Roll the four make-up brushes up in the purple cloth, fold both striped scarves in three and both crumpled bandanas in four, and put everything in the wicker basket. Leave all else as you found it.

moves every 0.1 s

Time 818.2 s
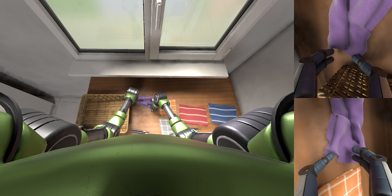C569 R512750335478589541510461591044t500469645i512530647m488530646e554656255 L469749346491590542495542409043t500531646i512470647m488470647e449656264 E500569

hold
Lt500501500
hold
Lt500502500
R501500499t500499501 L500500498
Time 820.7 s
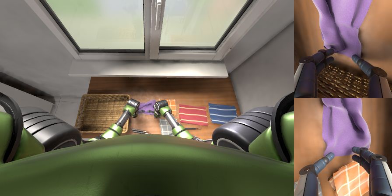C569 R518750320487591539506461592044t500469645i512530647m488530646e560656243 L473750321495592539497539408044t500531646i512470647m488470647e441656245 E500569

R500501498
Rt500495500
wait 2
L500502499499500500500
L500502499498499500500
Rt500496501 L500502500496499500500
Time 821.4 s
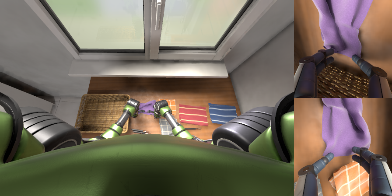C568 R518750319487591539506461592045t500468645i512530647m488530646e560656243 L473750321495592539497538408044t500531646i512470647m488470647e441656246 E500569

L500502500494499500500
L500503500492500500500t500506500
L499503501491500500500
L499503501491500500500
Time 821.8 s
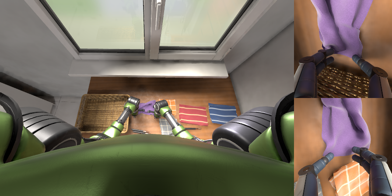C568 R518750319487591539506461592045t500468645i512530647m488530646e560656243 L473750321495595530498530405045t500532645i512470647m488470647e443656250 E500569

L499503501491499500500t500504501
L500503501491499500500
Rt500497501 L500503500491499500500t500503501
L500504500491500500500
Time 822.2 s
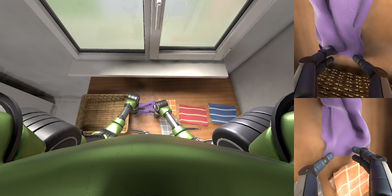C569 R518750319487591539506461592045t500468645i512530647m488530646e560656243 L473751321495598520499520402045t500533645i512470647m488470647e446656256 E500569

L499503501491500500500t500502501
L499503501492499500500
L499503501492499500500
L500503500494499500500
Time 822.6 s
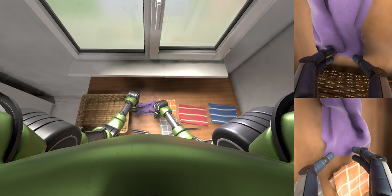C569 R518750319487591539506461592044t500469646i512530647m488530646e560656243 L473752322495599510499510400045t500532646i512470647m488470647e448656262 E500569

L500502500495500500500t500501500
hold
Rt500497501
hold
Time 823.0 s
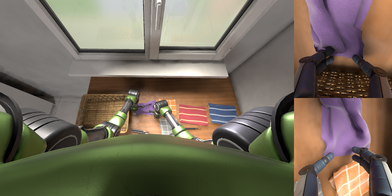C569 R518750319487591539506461592044t500469646i512530647m488530646e560656243 L473752322495600505499505400045t500532646i512470647m488470647e449656265 E500569

Lt500501500
hold
Lt500500501
L499501500499500500500t500510500i500491500m500491500
L499501502498500500500t500521500i500483500m500483500
Rt500497500 L499502503497499500500t500532498i500476500m500476500
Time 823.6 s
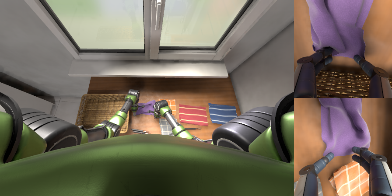C569 R518750319487591539506461592044t500469646i512530647m488530646e560656243 L473752322495600504499504400052t500536646i512466647m488466647e449655266 E500569

L500501503t500538495i500474500m500474499
L500501504t500531494m500482499
L500500503t500515497
L500499503t500495502
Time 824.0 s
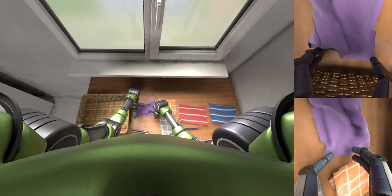C569 R518750319487591539506461592044t500469645i512530647m488530646e560656243 L472753323495600502500502400122t500578641i512438647m488438647e450655269 E500569

L500499503t500489504i500500499m500501500
L500499504t500485505i500505501m500506501
L500500504t500483504i500510501m500511501
L500500504500499500500
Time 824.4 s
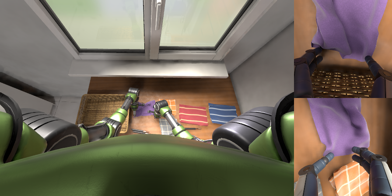C569 R518750319487591539506461592044t500469645i512530647m488530646e560656243 L472753325495600502500502400108t500565646i512440647m488441647e450655270 E500569

Rt500498501 L500500503t500493501i500505500m500505500
L499500503
L499501504t500499499
L499501504t500500499
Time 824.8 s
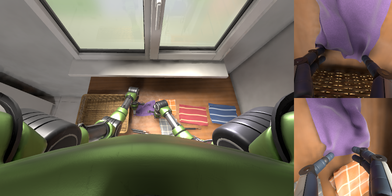C569 R518750319487591539506461592044t500469646i512530647m488530646e560656243 L472752326495600501501501400093t500557647i512447647m488448647e451654272 E500569

L500500504
L500500503
Rt500497500 L500500503
L500500503500499500500
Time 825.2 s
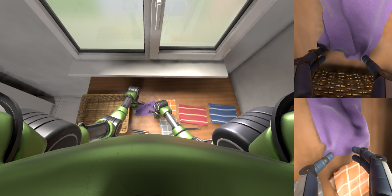C569 R518750319487591539506461592044t500469646i512530647m488530646e560656243 L472753327495600502501502400093t500558646i512447647m488448647e451654273 E500569

L500500504i500499499m500499499
L500500503t500500499
L499500503
L499500503t500499500m500501500
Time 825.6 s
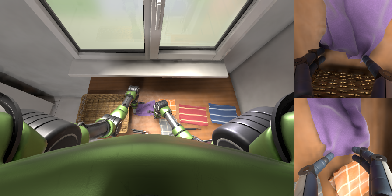C569 R518750319487591539506461592044t500469645i512530647m488530646e560656243 L472753329495600501502501400094t500558645i512447647m488447647e452654274 E500569

L500499504i500501500
L500499503
Lt500499500
L500500500
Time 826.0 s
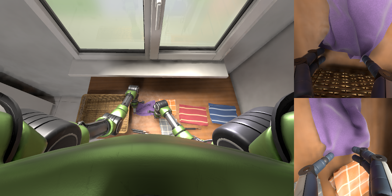C569 R518750319487591539506461592044t500469645i512530647m488530646e560656243 L472753330495600501502501400092t500557646i512447647m488448647e452653276 E500569

Rt500498501
Li500501500m500501500
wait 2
L500497498502500500500t500499500m500499500
L500494497503500500500i500499500m500498500
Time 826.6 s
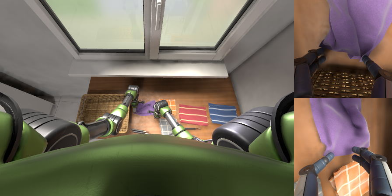C569 R518750319487591539506461592044t500469646i512530647m488530646e560656243 L472752330495600502502502400091t500557645i512448647m488449647e452653275 E500569

L500491495506501500500t500499500i500498500m500497500
L501488495509502500500t500499500
L501488494510502500500
L501490495511502500500
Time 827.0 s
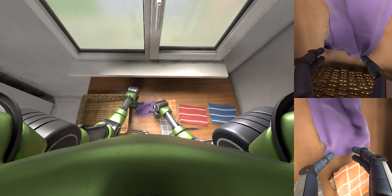C569 R518750319487591539506461592044t500469646i512530647m488530646e560656243 L472749329495599511500511401092t500556645i512446647m488446647e449655267 E500569

L502494496512502500500
L502498497514502500500
Rt500497500 L502500499514501500500
L503501500513500500500
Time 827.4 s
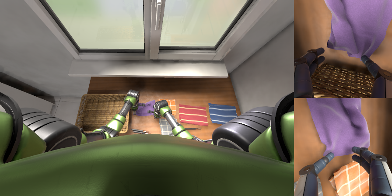C569 R518750319487591539506461592044t500469646i512530647m488530646e560656243 L473748328495597525498525403092t500555645i512446647m488446647e446656257 E500569

L502501501511500500500
L502501500508500500500
hold
hold
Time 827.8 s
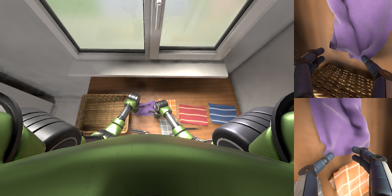C569 R518750319487591539506461592044t500469645i512530647m488530646e560656243 L474748329495594535498535406092t500555645i512446647m488446647e445656253 E500569

hold
hold
R501501498 L500500497501500500500
R501501496 L500500494
R501500492501500500500t500497501 L499500490
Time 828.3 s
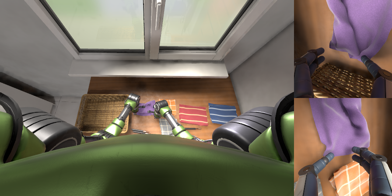C569 R518750319487591539506461592044t500469645i512530647m488530646e560656243 L474748329495593536498536407091t500555645i512446647m488446647e444656252 E500569

R501500489502500500500 L499500486501500500500
R502500487 L499500482
R502500486503500500500 L499500480
R502500485 L499500480501500500500t500502500
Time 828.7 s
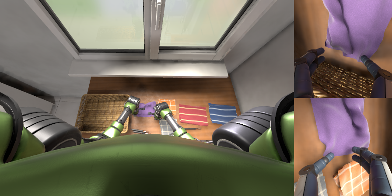C569 R519750315487590541506459591044t500469646i512530647m488530646e562655239 L473748323495593536498536407091t500554645i512446647m488446647e442656248 E500569

R501500484503500500500 L499500480
R501500484 L500500481
R501501483502500500500 L500500480t500502500
R501501483 L500501480
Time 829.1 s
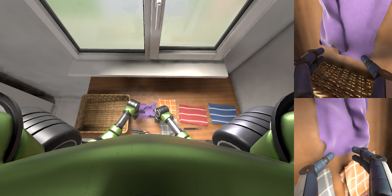C569 R519749310488589543506457590044t500469646i512530647m488530646e565654235 L473748317495593537498537407091t500554646i512446647m488446647e439656243 E500569

R502501483 L499501480t500502500
R501501483 L499501481t500503500
R502501482500500499500 L499501480499500500500
R501501482t500496501 L500501480
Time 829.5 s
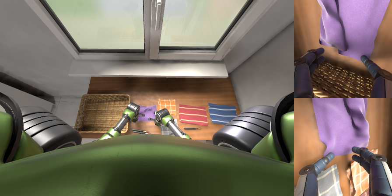C568 R520749305488589544506457590043t500470646i512530647m488530646e569653232 L473748311495593536498536407091t500554646i512446647m488446647e436655239 E500569

R501501481t500495501 L500501480
R501501480 L500501481
R501501480 L500501481499500500500t500503500
R501501480 L500502481
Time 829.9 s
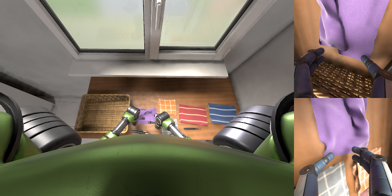C568 R520749299489589544506457590043t500470646i512530647m488530646e573652229 L473748304495593535498535406091t500555646i512446647m488446647e433654236 E500569

R501501482t500495500 L500502483t500503499
R501501485500500499500 L500502485t500503499
R501501488t500495500 L500502489t500504499
L500501493
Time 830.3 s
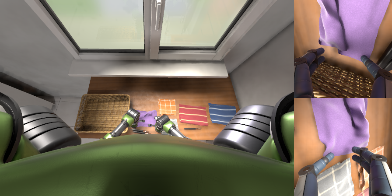C568 R520749293489589544505457590044t500469645i512530647m488530646e577650228 L473748299495594535498535406091t500554645i512446647m488446647e430653234 E500569

Rt500495501 L500501497500500500500
hold
R500501499
Lt500504500
L500501499500500500500
R500500499t500499500i500499500 L500500499t500492500i500509500m500508500
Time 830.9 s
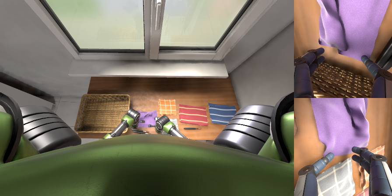C568 R520749293490589543505457590044t500469645i512530647m488530646e577650228 L473748298495594534498534406092t500555646i512446647m488446647e430653234 E500569

R500499499499500500500t500505499i500496499m500496499 L500499499499500500500t500488500i500512500m500512500
R499497500498500499500t500511498i500491498m500492499 L500497499498500499500t500488500i500512500m500512500
R499494501496500499500t500516496i500487497m500488498 L500494499497500499500t500488500i500512500m500512500
R499493500495499498500t500515496i500488498m500488498 L499492498496500499500t500488500i500512500m500512500
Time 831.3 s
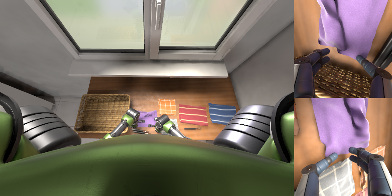C568 R520748292490591541505460591022t500481643i512520645m488521645e577650228 L473747298496595532498532405062t500540646i512461647m488461647e430653233 E500569

R499493500494499498500t500494502i500504501m500503501 L499492497495500499500t500488500i500512500m500512500
R498495500493499498500i500508502 L500494496494500499500i500507500m500507500
R498497500492500498500 L500496496493500499500t500493499i500506499m500506499
R498499500491500497500t500496501 L500498496493500499500t500497500i500503500m500503500
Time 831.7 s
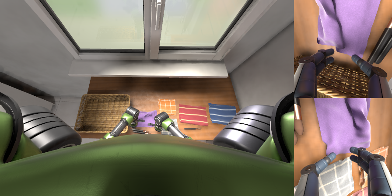C568 R520747292492594533503467594035t500473645i512525646m488525646e574651230 L473745297497597525499525403042t500529645i512471646m488471646e431653233 E500569

R498499500490500497500 L501499495493500499500t500494499i500504499m500505499
R498500500489499497500 L501499494492499499500t500485495i500512497m500512497
R499500499489499497500 L501499493492500498500t500497500i500502500m500503500
R498500499489499497500 L500500493492500498500t500491498i500508499m500508499
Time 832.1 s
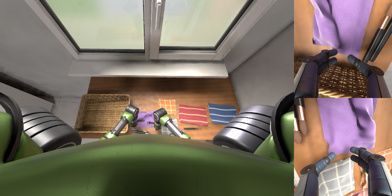C568 R520747292495598521501479598036t500473645i512526646m488526646e570653234 L474745294499599516499516401026t500521643i512478645m488478645e433654235 E500569

R498501499489500497500 L500500494492500498500t500507503i500496502m500496502
R498501499490500497500 L500500495492500499500m500496501
R499501499491500497500 L501501495493500499500
R499502499492500498500 L501503495494500500500
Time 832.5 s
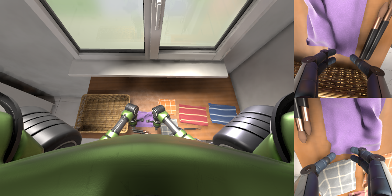C568 R519747291498599510501490599036t500473645i512526646m488526646e565655239 L474745293500600508499508400033t500526646i512475647m488475646e435654236 E500569

R499503499493500498500 L500506495495500500500
R499505499494500499500 L500507497496500500500t500501500
R499505499496500499500 L500508498497500500500
R500505499 L500508499
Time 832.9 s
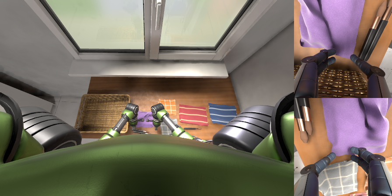C569 R519749291500600503501497600036t500473645i512526646m488526646e562655242 L474748291500600502499502400035t500527646i512475647m488474646e437655238 E500569

R500505500499500500500 L500508499
R500505500 L500508499
R500505499 L500508499
R500504499 L500507499
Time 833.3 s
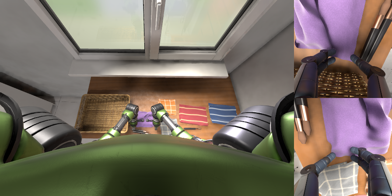C569 R519751291500600502501498600036t500473645i512526646m488526646e562656243 L474750291500600502499502400036t500527646i512475647m488474646e437655240 E500569

R500503499 L500505500
hold
hold
hold
R500500500
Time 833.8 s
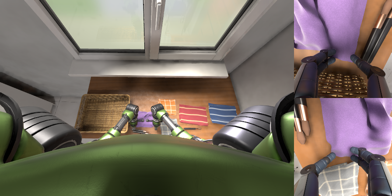C569 R519751291500600502501498600036t500473645i512526646m488526646e561656244 L474751291500600502499502400036t500527646i512475647m488474646e438655240 E500569

R500501501 L501500500
R500501502 L501501501
R500501503
R500500503 L500501502
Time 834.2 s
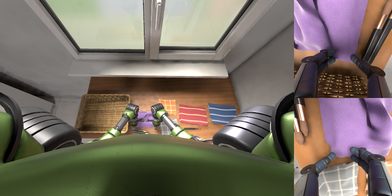C569 R519752292500600502501498600036t500473645i512526646m488526646e561656244 L474752292500600502499502400036t500527646i512475647m488474646e438655241 E500569

R500500503 Li500499500
R500500503 L500501501
L500501501
R500500501
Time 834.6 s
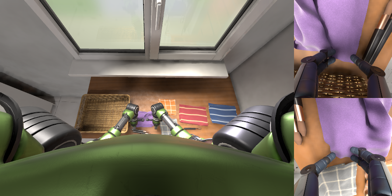C569 R519752293500600502501498600036t500473645i512526646m488526646e560656245 L474752292500600502499502400036t500527646i512474647m488474646e438655241 E500569

hold
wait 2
R500501500 L500501499
R500502500 L500502499
R500503500
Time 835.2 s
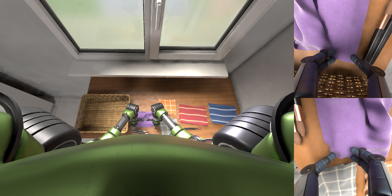C568 R519752293500600502501498600036t500473645i512526646m488526646e560656245 L474752292500600502499502400036t500527646i512474646m488474646e438655242 E500569

R500503499 L500503500
R500503499 L500502500
hold
hold
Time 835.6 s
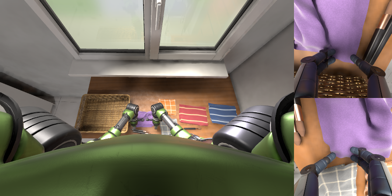C568 R519753293500600502501498600035t500474645i512526646m488526646e560656246 L474753293500600502499502400036t500527645i512474646m488474646e439656242 E500569

Rt500499501
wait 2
Rt500504500i500496500m500496500 Lt500495500i500505500m500505500
hold
Ri500496500m500496500
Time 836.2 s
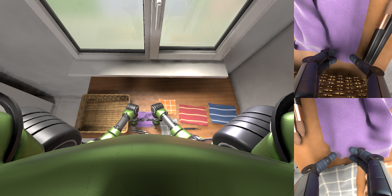C568 R519753293500600501501499600031t500475645i512523646m488523646e560656246 L474753293500600502499502400031t500525646i512476646m488477646e439656242 E500569

Rt500504500i500496500m500496500 Lt500495500i500505500m500505500
Ri500496500m500496500 Lt500495500
R501502500t500503500i500496500m500496500 Lt500495500i500504500m500504500
Rt500503500i500496500m500496500 Lt500495500i500504500m500505500
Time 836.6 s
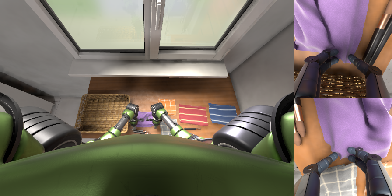C568 R519753293500600502501498600022t500479645i512519646m488519646e560656246 L474753292500600502499502400022t500520646i512481646m488483646e439656242 E500569

Rt500503501i500496501m500496501 Lt500495500i500504500
Rt500503501i500496500m500496500 Lt500495500i500504500m500505500
Rt500503501i500495500m500496500 Lt500495500i500504500m500505500
Rt500504500i500495500m500495500 Lt500495500i500504500m500505500
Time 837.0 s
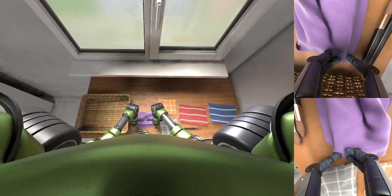C568 R519753293500600502501498600015t500482645i512515647m488515646e560656246 L474753292500600502499502400013t500516646i512485646m488487646e439656242 E500569

Rt500504500i500495500m500495500 Lt500495500i500504500m500505500
R500502500t500504500i500495500m500495500 Lt500495500i500504500m500505500
Rt500504501i500495500m500495500 Lt500495500i500504500m500505500
Ri500495500m500495500 L500502500t500495500i500504500m500505500
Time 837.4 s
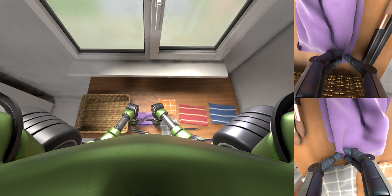C568 R519753293500600502501498600004t500488645i512508647m488509647e560656246 L474753292500600502499502400003t500511646i512489646m488493647e439656242 E500569

Rt500504500i500495500m500495500 Lt500494500i500504500m500505500
Rt500505500i500494500m500495500 Li500504500m500506499
Rt500501500i500494500m500495500 Lt500494499i500505500
Rt500499500i500494500m500494500 Lt500493499i500505500m500504499
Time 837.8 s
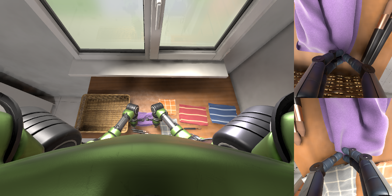C568 R519752294500600502501498600000t500489646i512505648m488505648e560656246 L474752292500600502499502400000t500509646i512493647m488496647e439656242 E500569

Rt500505498i500495498m500496498 Li500505500
Rt500514494i500489494m500490495 Lt500498499i500506499m500504499
Rt500522489i500484491m500485491 Lt500493497i500505498m500506498
R501502499t500523488i500482490m500484491 L500502501t500484492i500511494m500512494
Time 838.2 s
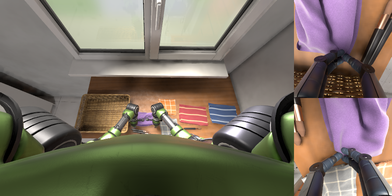C568 R519753293500600502501498600000t500490645i512504647m488503646e560656246 L474752292500600502499502400000t500509647i512495647m488496648e439656242 E500569

Ri500483491 Lt500477488i500516492m500517491
Lt500475486i500517491m500519490
hold
R500502500 L500502501m500518491
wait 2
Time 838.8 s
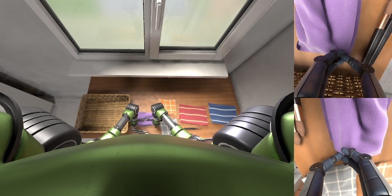C568 R519753293500600502501498600000t500490645i512503647m488502645e560656246 L474753292500600502499502400000t500507646i512496647m488498647e439656242 E500569

hold
hold
R500503500
hold
R500502500
L500503501
hold
L500502501
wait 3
R501499500 L500499501
R501495500 L501495501
R501490500502500500500 L501489502502500500500
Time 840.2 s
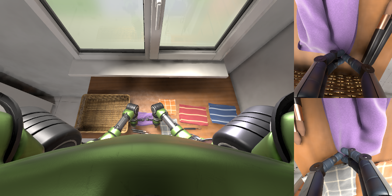C569 R519752293500600502501498600000t500492645i512503646m488500645e560656245 L474752293500600502499502400000t500507646i512496647m488498647e439655242 E500569

R500484501 L501484502t500477487
R500480501503499499500 L500480502503499500500
R500478502503499499500m500489494 L500479503503499500500
R500478502504500500500 L500478504504500500500
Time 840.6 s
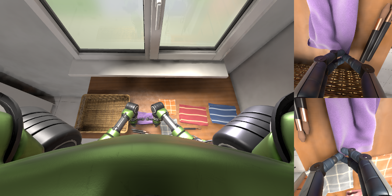C568 R519745294501600505500495600000t500492644i512503647m488499644e562656242 L474745294500600505500505400000t500507646i512496647m488498647e437655239 E500569

R500478504505500500500 L500478505505500500500
R500479505506500500500 L500479506506500501500
R500479506506500500500 L500479507506500501500
R500479507506500500500 L500479507506500500500
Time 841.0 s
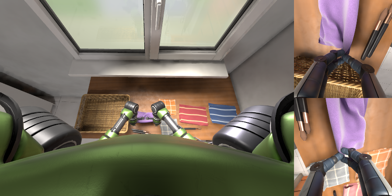C568 R519738296500599512500488599000t500492644i512503647m488499644e565655239 L474738296500599512500512401000t500507646i512496647m488498647e435654236 E500569

R500479508506500500500 L500479508506500500500
R500480508506500500500 L500480509506500500500
R500482509506500500500 L500482509506500500500
R500485507 L500485508
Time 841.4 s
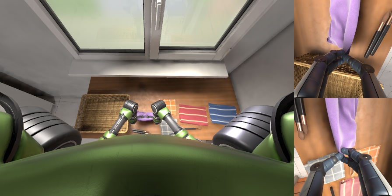C568 R519731299500598519500481598000t500492644i512503647m488499644e566654237 L474731300500598519500519402000t500507646i512496647m488498647e433654233 E500569

R500489506503500500500 L500489506503500500500
R500494503502500500500
hold
L501499500
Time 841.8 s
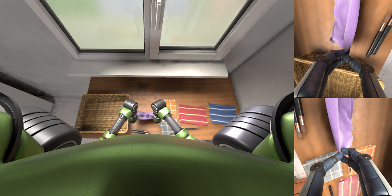C568 R519729300500598521500479598000t500492644i512503647m488499644e566654236 L474729301500598520500520402000t500507646i512496647m488498647e433653233 E500569

hold
hold
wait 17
R500498501501500500500 L500498501501500500500
R500495502 L500495502502500500500
